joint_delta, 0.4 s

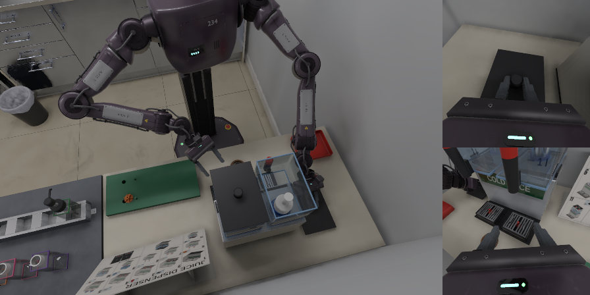R joints 47 64 -93 126 9 -43 -111, 473 -116 159, 74 31 -60, 38 -92 0, 74. L joints 66 23 -114 46 -3 -16 -69, 749 215 31, 77 -6 -63, -7 -100 0, 27. Torso joints 799. Base. Camera 856 -222 1068, -44 16 -88, 39 92 -2

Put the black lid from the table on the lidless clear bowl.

R500500500501501500499500 L523526503549485481498487 B500500500
